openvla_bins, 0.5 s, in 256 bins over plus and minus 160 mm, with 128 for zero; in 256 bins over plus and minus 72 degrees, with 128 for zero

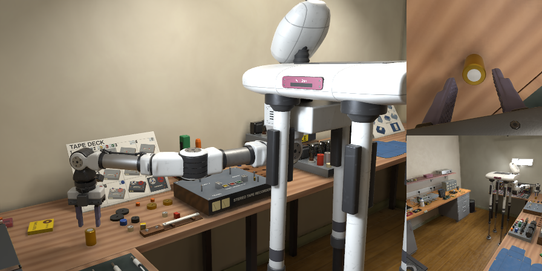R -385 295 1237, 3 98 21, 100 -2 -6, 48. Base. Camera 610, -3 -98 -21

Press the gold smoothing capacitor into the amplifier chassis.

129 156 134 128 128 128 112 128 128 128
